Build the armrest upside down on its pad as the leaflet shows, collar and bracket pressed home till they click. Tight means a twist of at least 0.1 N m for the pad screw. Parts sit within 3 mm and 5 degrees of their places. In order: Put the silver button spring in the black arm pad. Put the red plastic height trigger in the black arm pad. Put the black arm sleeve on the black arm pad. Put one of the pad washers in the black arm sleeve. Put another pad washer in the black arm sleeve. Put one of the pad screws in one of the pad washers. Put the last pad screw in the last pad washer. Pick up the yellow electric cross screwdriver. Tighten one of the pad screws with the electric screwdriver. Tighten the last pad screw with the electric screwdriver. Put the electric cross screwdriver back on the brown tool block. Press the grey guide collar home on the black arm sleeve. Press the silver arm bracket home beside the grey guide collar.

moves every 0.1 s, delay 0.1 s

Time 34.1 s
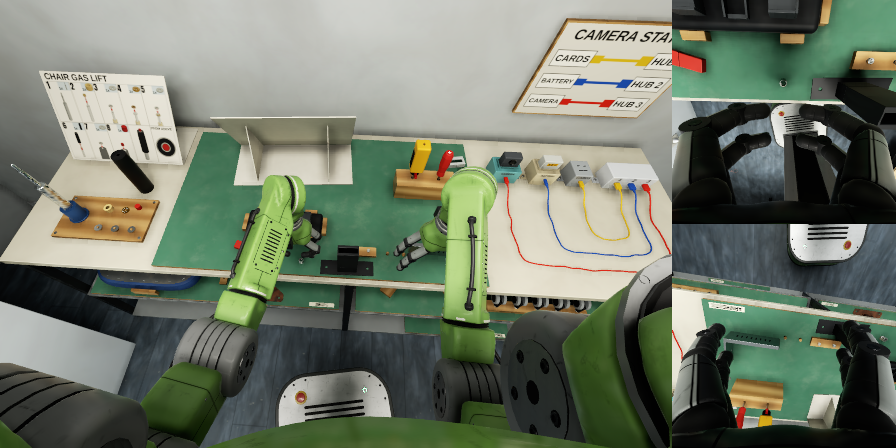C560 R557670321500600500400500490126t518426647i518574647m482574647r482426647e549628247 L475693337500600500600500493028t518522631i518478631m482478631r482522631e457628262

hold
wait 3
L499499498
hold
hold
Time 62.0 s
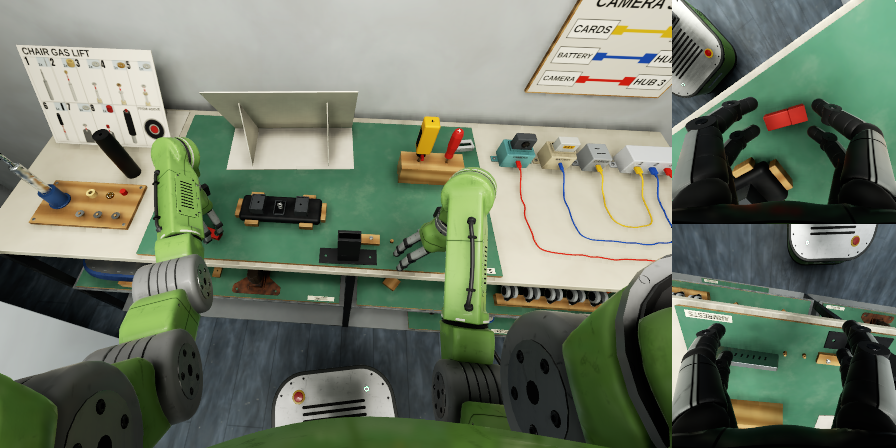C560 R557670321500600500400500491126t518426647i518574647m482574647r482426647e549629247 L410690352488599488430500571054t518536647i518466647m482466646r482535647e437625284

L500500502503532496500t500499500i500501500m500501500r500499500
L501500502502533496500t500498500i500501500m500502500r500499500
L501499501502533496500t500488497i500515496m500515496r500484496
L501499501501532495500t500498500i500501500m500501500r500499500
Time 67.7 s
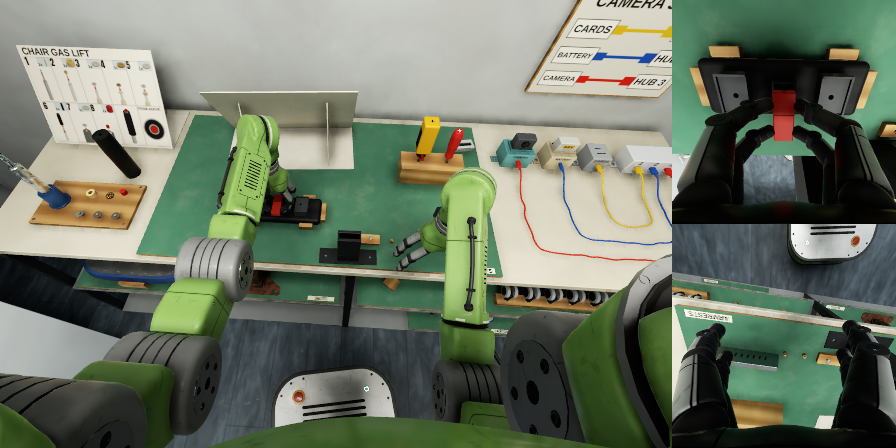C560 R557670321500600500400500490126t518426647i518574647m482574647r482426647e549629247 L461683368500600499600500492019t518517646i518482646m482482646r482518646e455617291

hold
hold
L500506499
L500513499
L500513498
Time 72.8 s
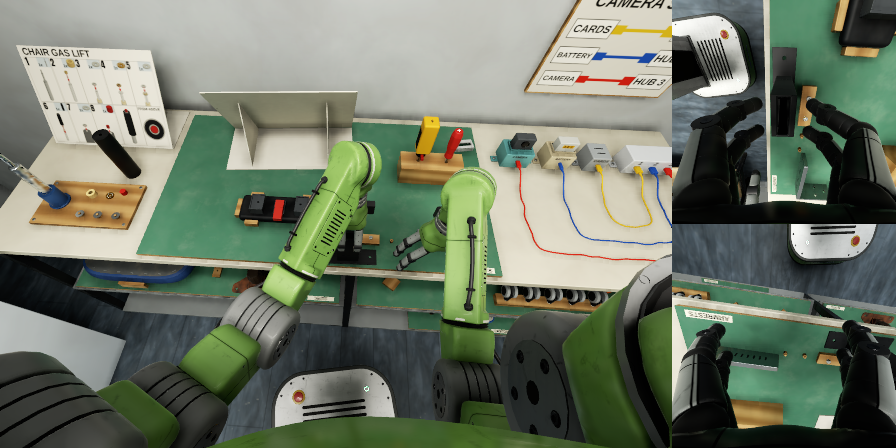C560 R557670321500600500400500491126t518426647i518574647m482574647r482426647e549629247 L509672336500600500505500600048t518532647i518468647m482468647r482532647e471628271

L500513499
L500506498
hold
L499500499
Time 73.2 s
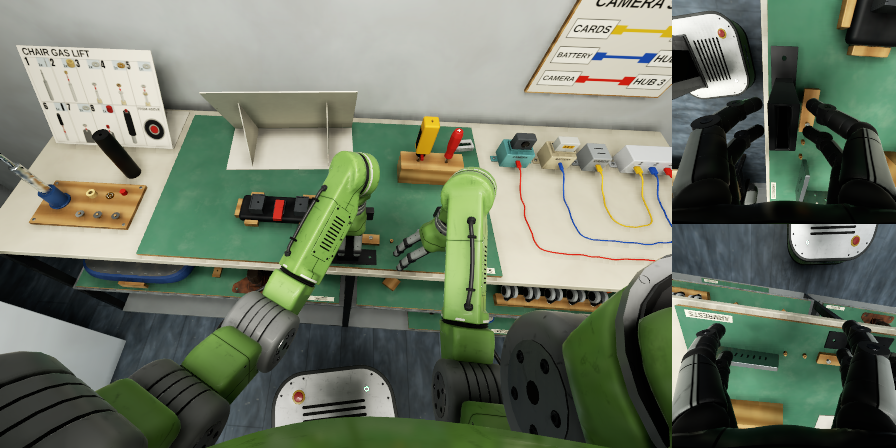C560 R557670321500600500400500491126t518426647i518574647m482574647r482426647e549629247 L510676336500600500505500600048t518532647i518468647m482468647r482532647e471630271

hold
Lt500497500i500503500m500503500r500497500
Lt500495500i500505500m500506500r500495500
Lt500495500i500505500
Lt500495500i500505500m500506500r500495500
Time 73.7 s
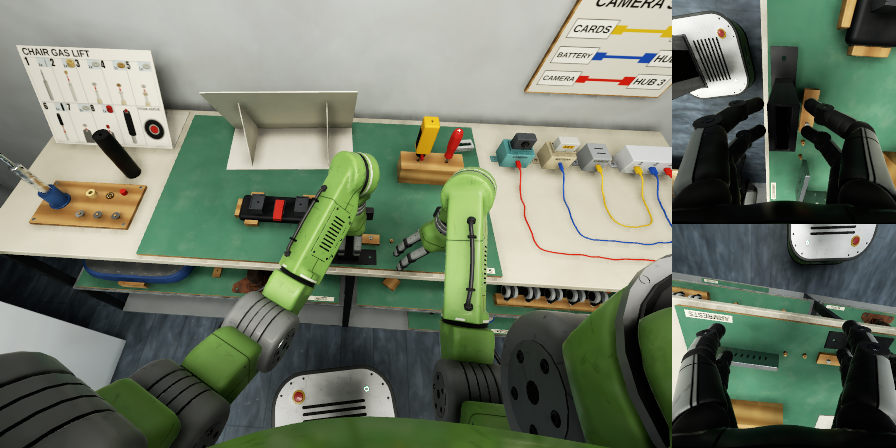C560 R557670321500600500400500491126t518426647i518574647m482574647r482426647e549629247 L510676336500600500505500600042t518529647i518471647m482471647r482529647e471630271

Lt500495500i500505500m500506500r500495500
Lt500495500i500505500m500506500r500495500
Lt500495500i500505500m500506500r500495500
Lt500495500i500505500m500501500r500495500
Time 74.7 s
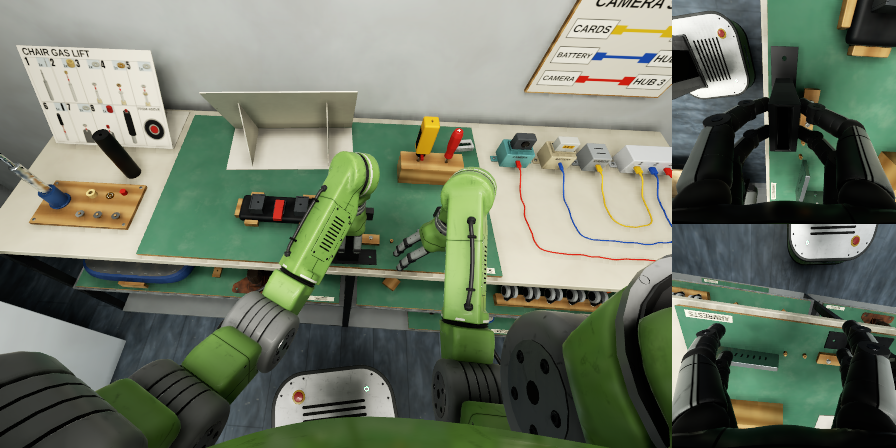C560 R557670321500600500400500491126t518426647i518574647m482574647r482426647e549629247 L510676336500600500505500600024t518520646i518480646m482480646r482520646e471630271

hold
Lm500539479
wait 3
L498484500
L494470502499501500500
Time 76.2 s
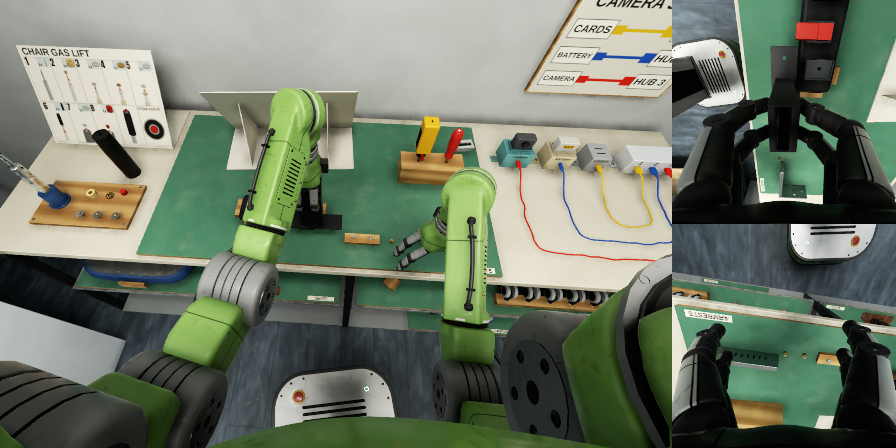C560 R557670321500600500400500491126t518426647i518574647m482574647r482426647e549629247 L484657356501600499506501600023t518519646i518480646m482480646r482519646e465617284

L458495530
L459496529
L465496524
L474497518
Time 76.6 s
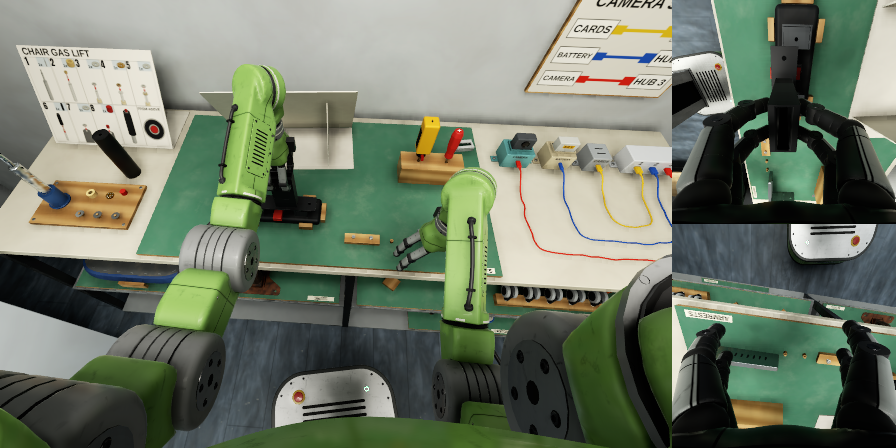C560 R557670321500600500400500490126t518426647i518574647m482574647r482426647e549629247 L466656369501600499507501600023t518519646i518480646m482480646r482519646e458612294

L486497509
hold
L500498499
hold
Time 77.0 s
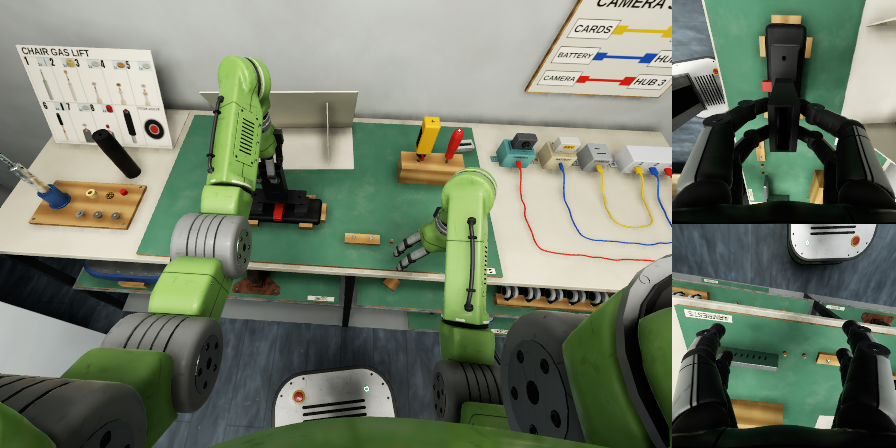C560 R557670321500600500400500491126t518426647i518574647m482574647r482426647e549629246 L461655373501600499507501600023t518519646i518480646m482480646r482519646e455609298

L500499499
hold
hold
hold
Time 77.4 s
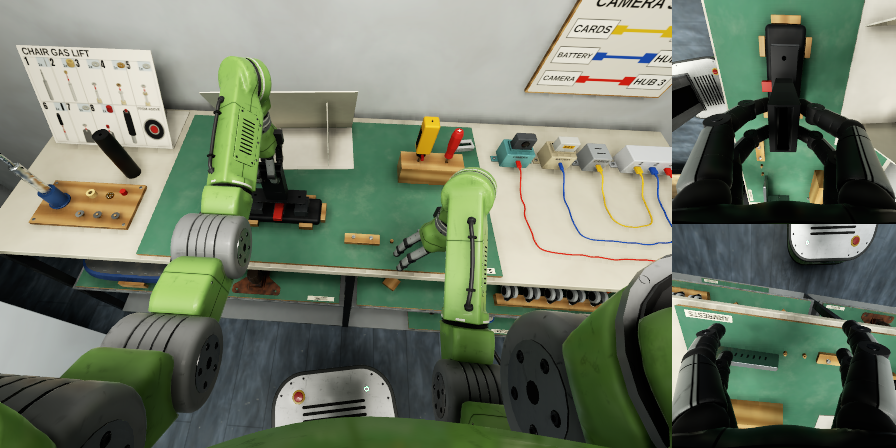C560 R557670321500600500400500491126t518426647i518574647m482574647r482426647e549629247 L461655373501600499507500600023t518519646i518480646m482480646r482519646e455609298

L499506495504501499500
L499514493508501498500
L499514493507500498500
L499509495504500499500
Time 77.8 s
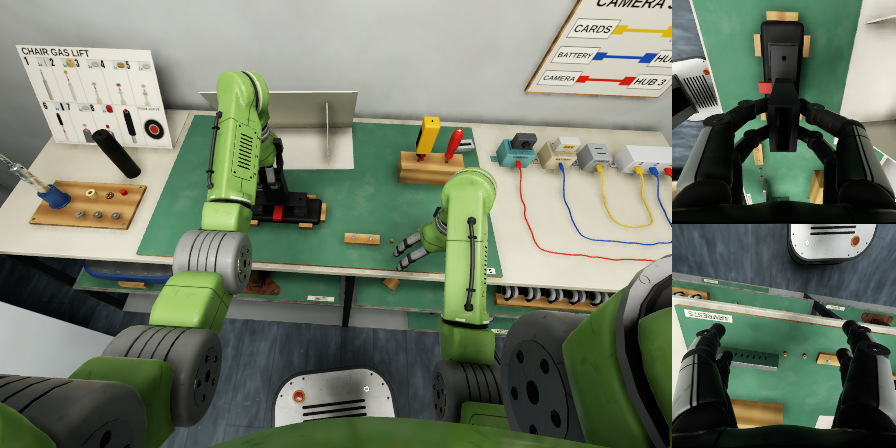C560 R557670321500600500400500490126t518426647i518574647m482574647r482426647e549629247 L461660372503600507508492599023t518519646i518480646m482480646r482519646e454617292

L500508497
L500507499501500500500
hold
L498500499
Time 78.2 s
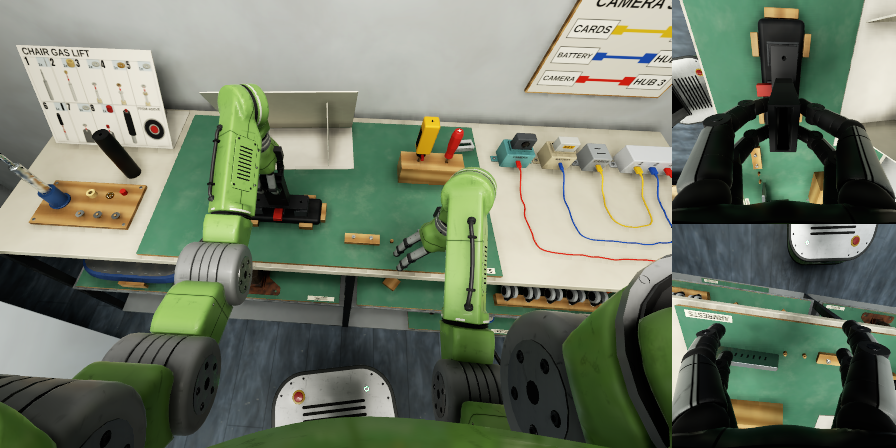C560 R557670321500600500400500491126t518426647i518574647m482574647r482426647e549629247 L461663371503600509508491599023t518519646i518480646m482480646r482519646e454619290

L496499498
L496499498
L499499498500500501500
L502501497500500503500
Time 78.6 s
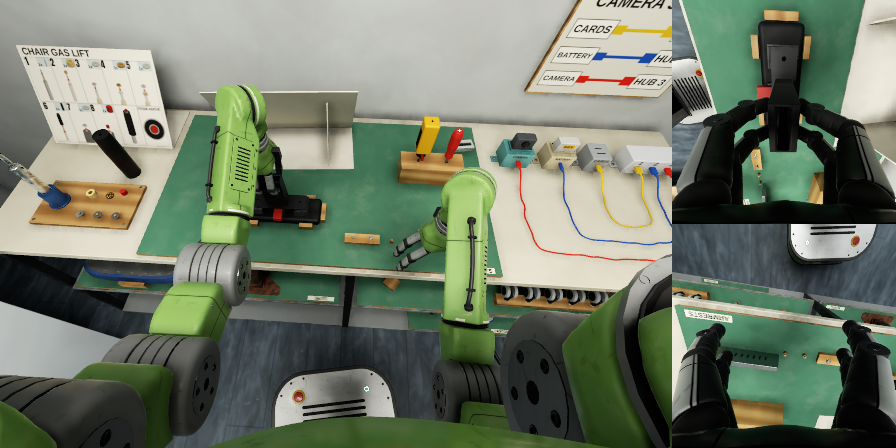C560 R557670321500600500400500491126t518426647i518574647m482574647r482426647e549629247 L460663371503600509508490599023t518519646i518480646m482480646r482519646e454619290

L502501496
L501500496499500501500
L501500499497499501500
L501500503495500501500
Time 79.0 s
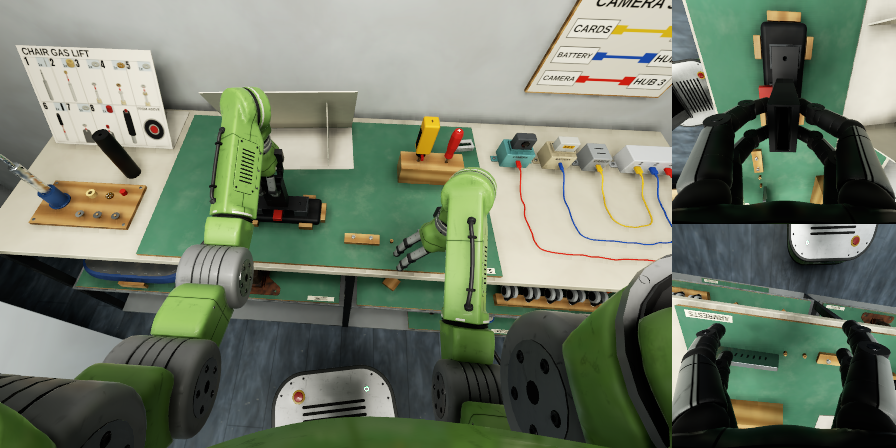C560 R557670321500600500400500490126t518426647i518574647m482574647r482426647e549629247 L460664371500600508508492599023t518519646i518480646m482480646r482519646e454619291

L501501505494500500500
L501501504495500500500
L501501503
L501500502499500500500
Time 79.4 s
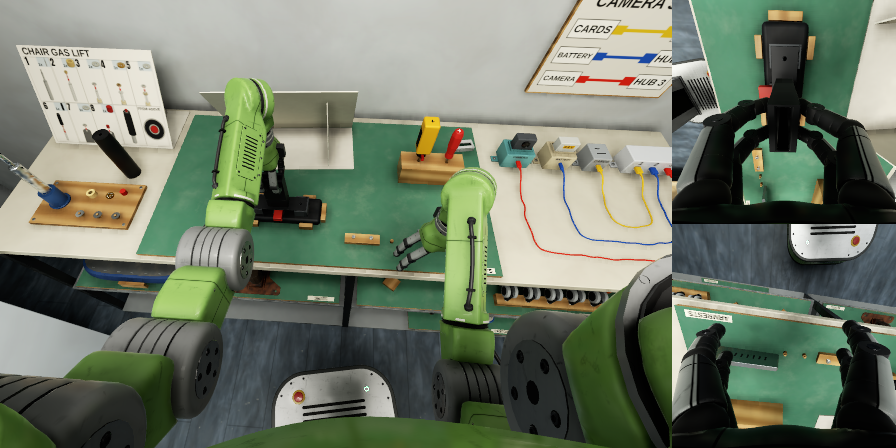C560 R557670321500600500400500490126t518426647i518574647m482574647r482426647e549629247 L461664373500600501508499600023t518519646i518480646m482480646r482519646e455614296

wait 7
Lt500486495i500521492m500521492r500480492
L500499499t500499500i500501500m500501500r500499500
Lt500501500i500499500m500499500r500501500
Lt500501500i500499500m500499500r500501500
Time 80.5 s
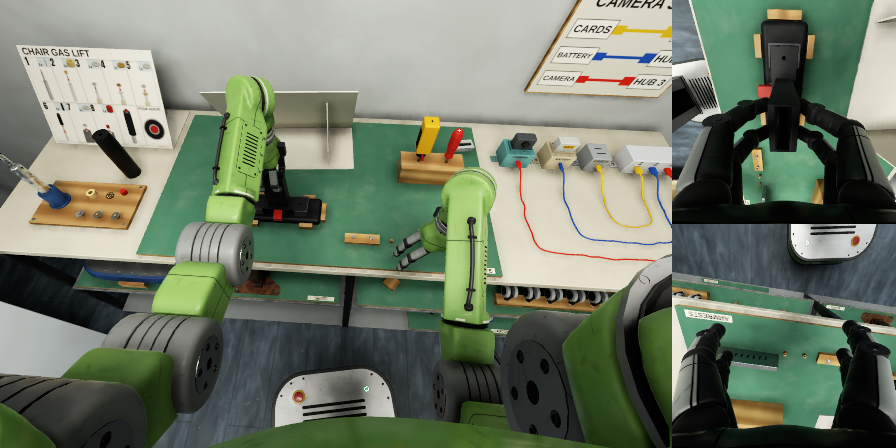C560 R557670321500600500400500490126t518426647i518574647m482574647r482426647e549629247 L461664373500600501508499600028t518521647i518477647m482477647r482521646e455613297

Lt500502500i500499500m500499500r500501500
Lt500502500i500498500m500498500r500502500
Lt500509500i500492500m500492500r500509500
Li500491500m500491500r500510500
Li500494500m500494500r500507500
hold
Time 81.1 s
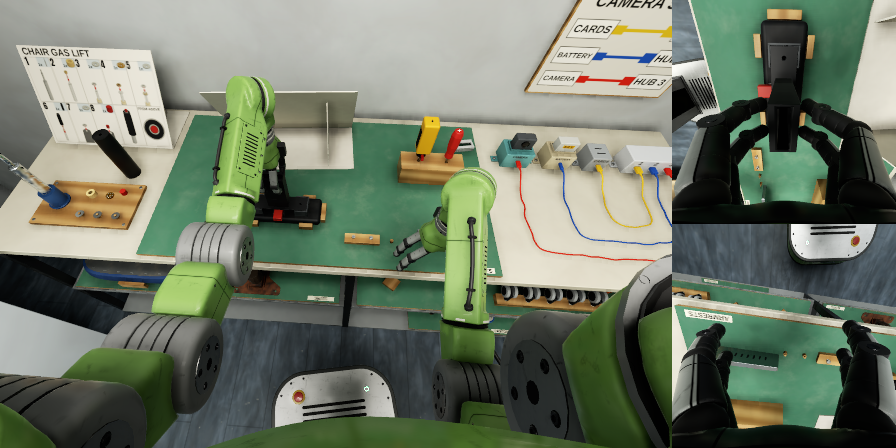C560 R557670321500600500400500491126t518426647i518574647m482574647r482426647e549629247 L461664373500600501508499600043t518529647i518470647m482470647r482529646e455614297

Lt500501500
hold
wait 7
R507503510500502500500t500503500i500498500m500498500r500502500 L500485498
R517506520500504500500t500508500i500492500m500492500r500508500 L500471497500499500500
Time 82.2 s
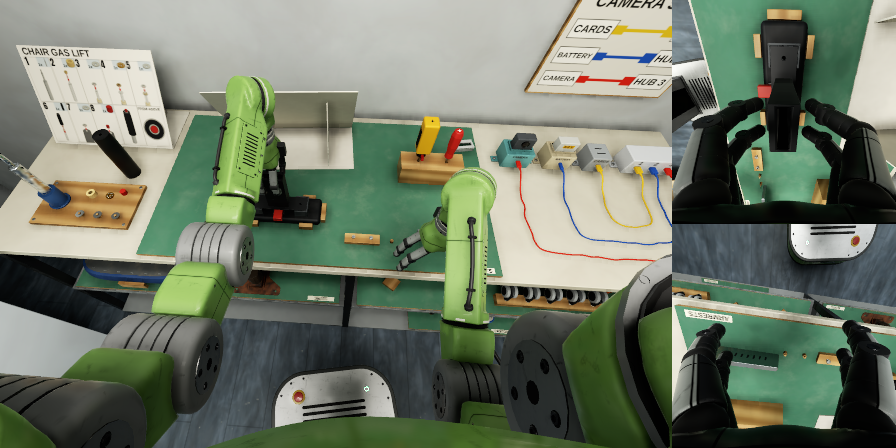C560 R558671323500600500400500492126t518427647i518573647m482573647r482427647e549629249 L461662373500600501508499600045t518531647i518469647m482469647r482531646e455613297

R531505519500505500500t500512500i500488500m500488500r500512500 L500470492500495500500
R544503513501506500500t500511500i500489500m500489500r500511500 L501476483499491500500
R550500504501507500500t500508500i500489500m500489500r500510500 L502487466499485500500
R551498495501507499500t500506500i500489500m500489500r500511500 L503500451499479500500
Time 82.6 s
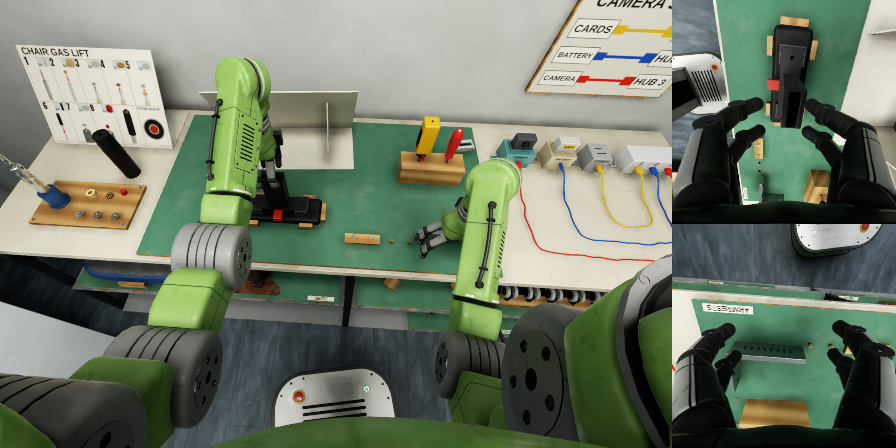C560 R572673328499600500400499499106t518439647i518561647m482561647r482439647e551629255 L461652368500600501498499600046t518531647i518469647m482469647r482531646e455611294

R550497489501507499500t500504500i500489500m500489500r500511500 L503511446499477500500
R549496485500507499500t500505500i500489500m500489500r500511500 L502519447499477500500
R549496481500506499500t500507499i500489497m500489497r500511497 L502526450498476500500
R547497479500506499500t500508499i500489493m500489493r500511493 L502530453498476500500
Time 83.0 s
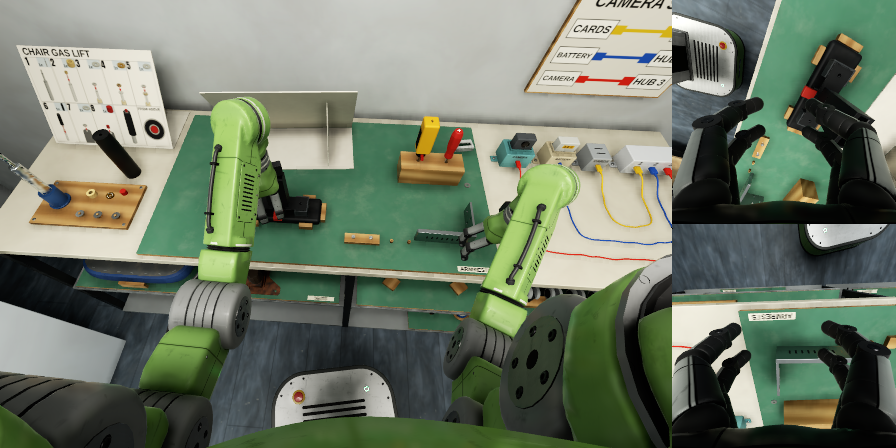C560 R597672323499600500401499510084t518447647i518547647m482547647r482453647e558629260 L462659344500600502460498592046t518531647i518469647m482469647r482531646e454624271

R546497476500507499500t500509500i500488488m500488488r500512488 L502534455498476500500
R544496473500507498500t500509497i500488486m500488486r500512486 L503536456499477500500
R543495470500507498500t500509494i500489490m500489490r500511490 L502539458499477500500
R541495468500507499500t500509491i500490495m500490495r500510495 L501539461499477500500
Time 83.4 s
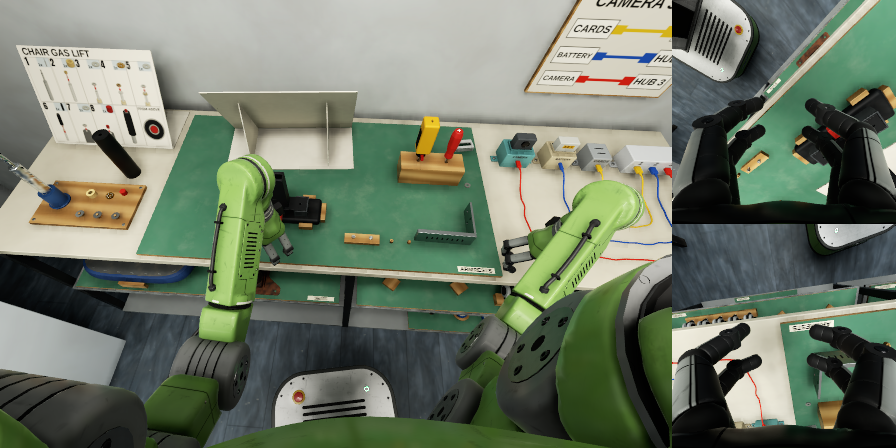C560 R616671312500600500402500521056t518458644i518531632m482531632r482469632e563628259 L463675325499600501431499572046t518531647i518469647m482469647r482531646e453638252

R539495466500507499500t500510487i500492498m500492498r500508498 L501534467499480499500
R537495465499506499500t500511489r500505499 L501527476499485499500
R530496470499505499500t500509494r500503500 L500515487499492500500
R521497476500504499500t500507498i500499500m500499500 L500505495500497500500
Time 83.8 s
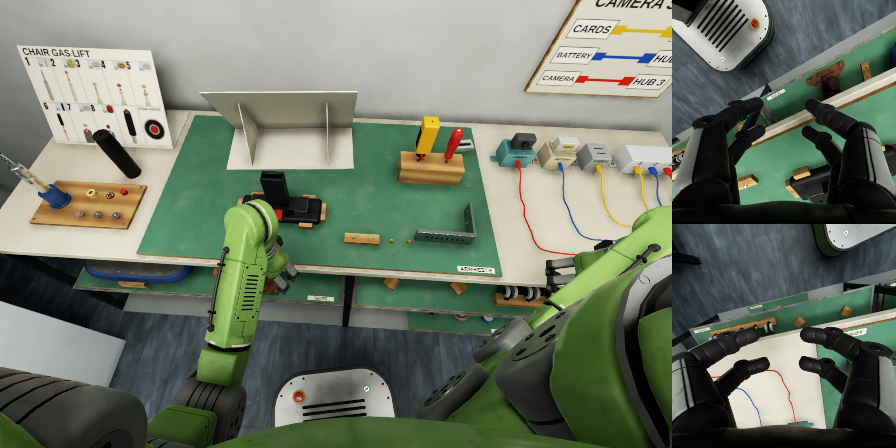C560 R632669298499600500405499530036t518471631i518523630m482523630r482476630e569627258 L463686315499600500416500554046t518531647i518469647m482469647r482531646e451643242

R511497486500503499500t500505500r500501500e505505498
Rt500495503i500497499m500497499r500504499 L499500499
Rt500503500i500500501m500500501r500501500
Rt500503499i500500501m500500501
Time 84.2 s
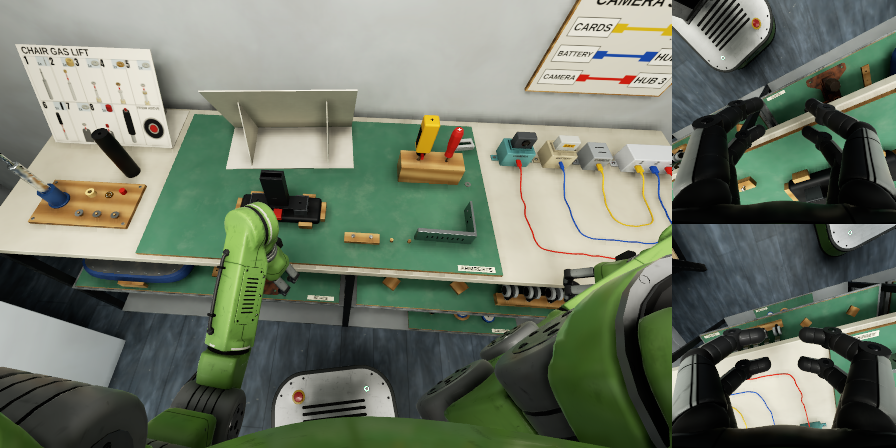C560 R635668294500600500405500532034t518472633i518522630m482522630r482479630e571627258 L464686314500600500416500554046t518531647i518469647m482469647r482531646e451643241

Ri500501500m500501500
Rr500499500
R499499498
hold
hold
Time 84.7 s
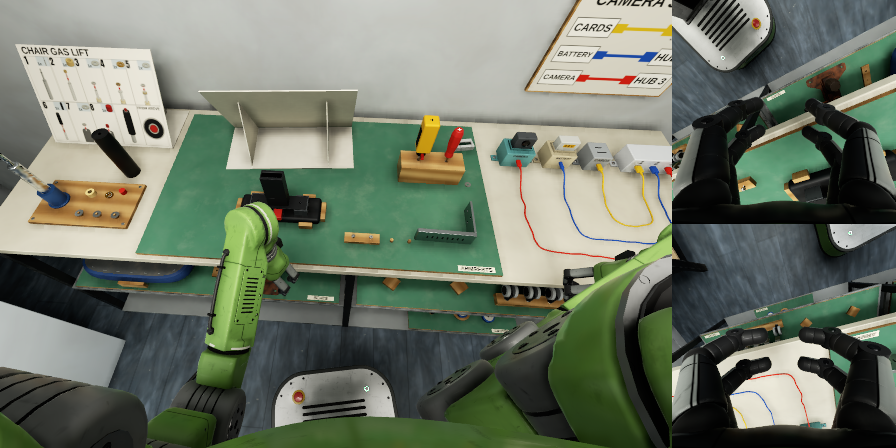C560 R635668294500600500405500532029t518477630i518523630m482523630r482478631e571628258 L464686315500600500416500554046t518531647i518469647m482469647r482531646e451643241

hold
R499496498 L499497499
R499490498e500491500 L499491499e500491501
R499483499e500483500 L499483499e500483500
R499477499e501478501 L499477499e500479501
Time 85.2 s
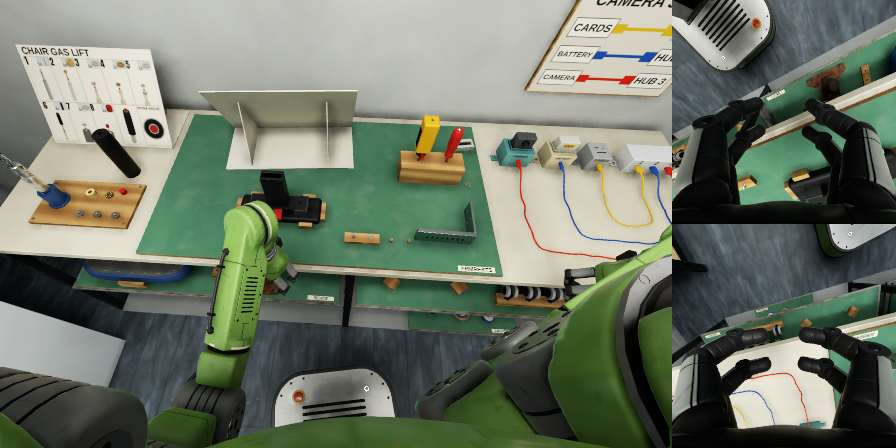C560 R635667294500600500405500532029t518477630i518523630m482523630r482477631e571626258 L464685315500600500416500554046t518531647i518469647m482469647r482531646e451642241

R499474499e501477501 L499474499e500478501
R499475499e501477500 L499475499e500477501
R499476499e500477500 L500477499e500477500
R499478499e500478500 L500479499e500478500
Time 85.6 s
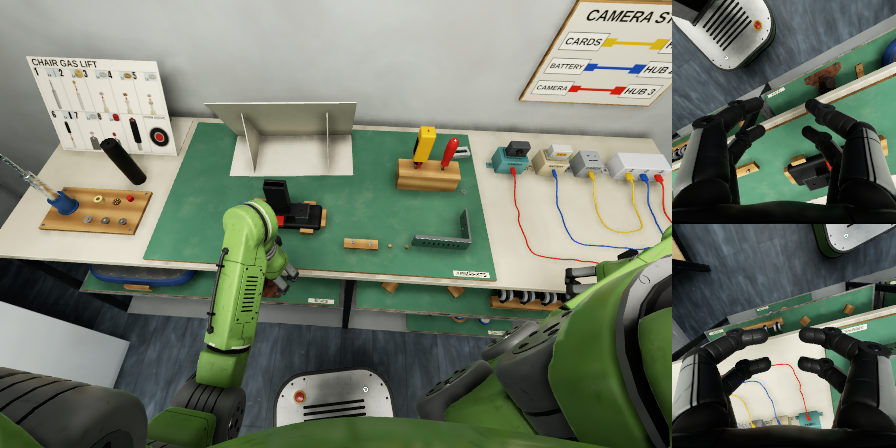C560 R635666294500600500405500532029t518477630i518523630m482523630r482477631e571627258 L463684315500600500416500554046t518531647i518469647m482469647r482531646e451643242

R499484499e500482500 L499484499e500480499
R499492499e500490500 L499492499e500487499
R499497499 Le500496499
hold
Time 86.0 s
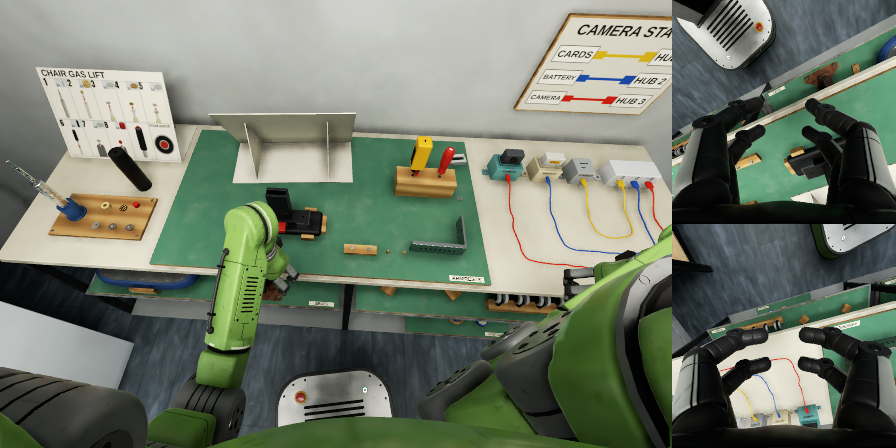C560 R635668294500600500405500532029t518477630i518523630m482523630r482477631e571628258 L464686315500600500416500554046t518531647i518469647m482469647r482531646e451643241

hold
hold
B500499502
B502496510
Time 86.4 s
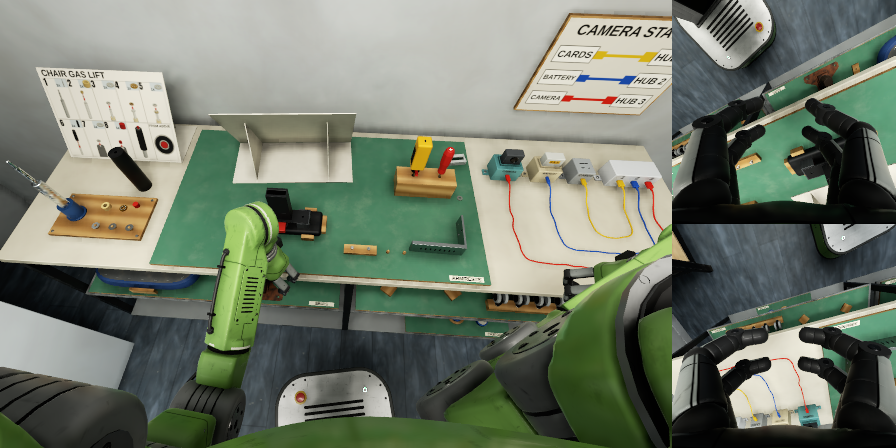C560 R635668294500600500405500532029t518477630i518523630m482523630r482477631e571627258 L464686315500600500416500554046t518531647i518469647m482469647r482531646e451643241

B505491522
B508486534
B510482545
B513478555
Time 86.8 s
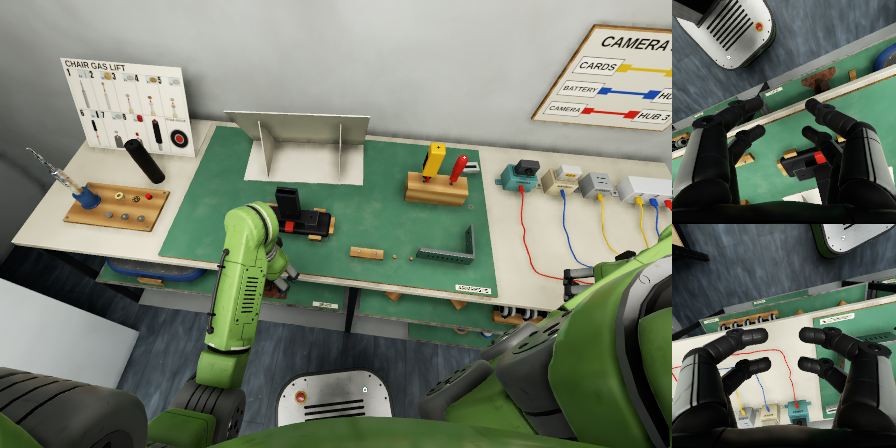C560 R635667295500600500405500532029t518477630i518523630m482523630r482477631e571628257 L464685315500600500416500554046t518531647i518469647m482469647r482531646e451643243

B515475564
B516473570
B517472573
B517471575
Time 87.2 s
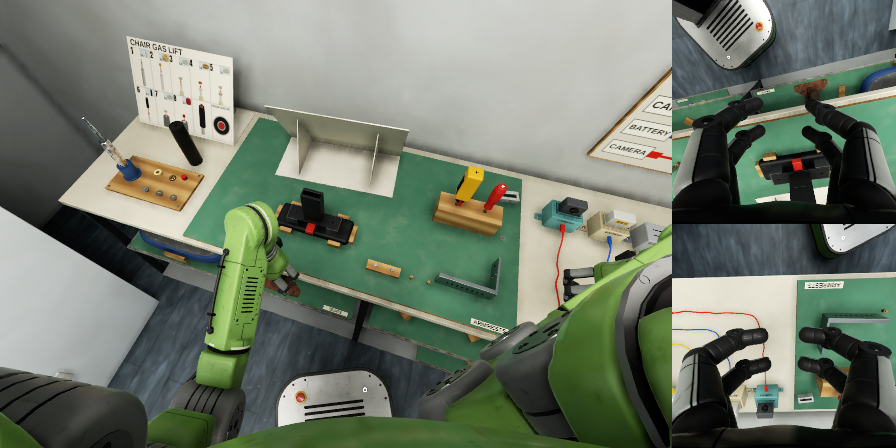C560 R635668294500600500405500532029t518477630i518523630m482523630r482477631e570627258 L463685315500600500416500554046t518531647i518469647m482469647r482531646e451643242

B517471575
B517473571
B516475565
B514477558
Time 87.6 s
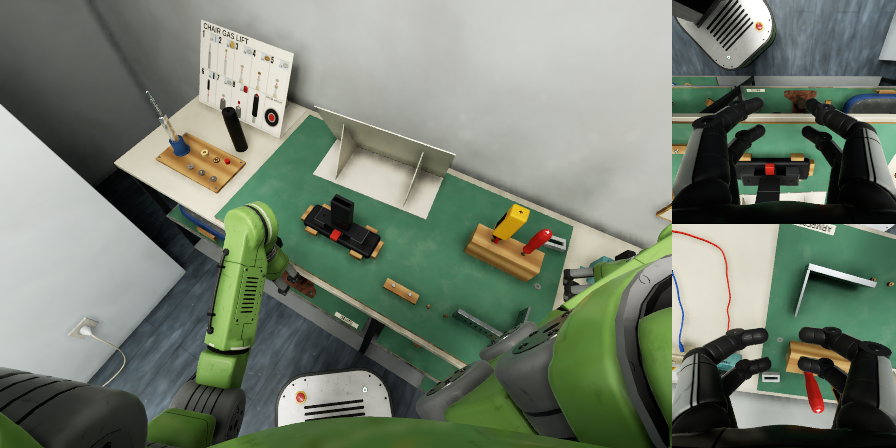C560 R634668294500600500405500532029t518477630i518523630m482523630r482477631e570627258 L463685315500600500416500554046t518531647i518469647m482469647r482531646e450643241

B511481549
B508485538
B505490526
B503495514
